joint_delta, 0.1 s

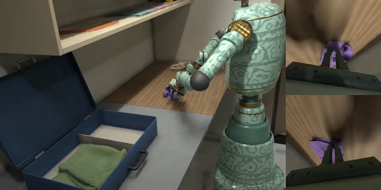R joints 59 42 -95 115 40 -69 16, 430 -111 30, 47 24 -85, -87 0 -49, 9. L joints 42 49 -73 110 48 -44 -19, 446 121 35, 43 -50 -75, 87 1 50, 16. Torso joints 348. Base. Camera -104 1672 748, 41 -82 -39, -91 -41 -9

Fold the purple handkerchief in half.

R501498500500501498501507 L500500500500500500500499
